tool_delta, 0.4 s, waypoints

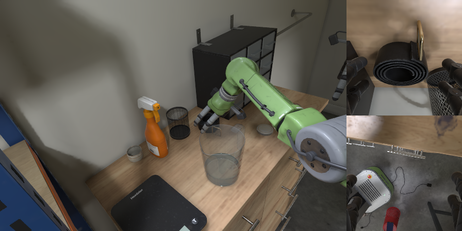R 458 356 548, -12 99 3, 59 5 81, 126, tips 18 -74 147, 18 74 147, -18 74 147, -18 -74 147. L 73 489 643, -34 87 36, -73 -1 -68, 104, tips 18 60 147, 18 -60 147, -18 -60 146, -18 60 146. Camera 535, -8 57 81, 99 14 0

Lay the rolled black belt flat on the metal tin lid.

R500500500500500500500 L500499522501499500501t500500500i500499500m500500501r500500501
